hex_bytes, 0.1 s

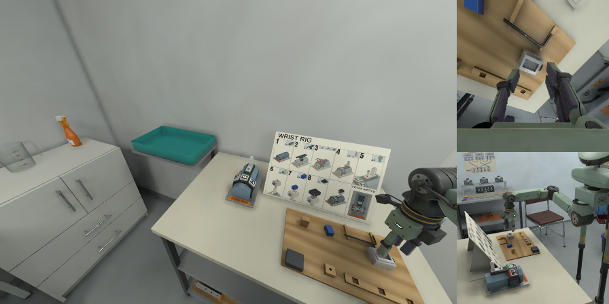R 477 469 227, 12 99 -3, 97 -12 20, 50. Base. Camera 1359, 0 53 85, 100 0 0

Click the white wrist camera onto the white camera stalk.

7FE7FF80C82E81B651955800800800
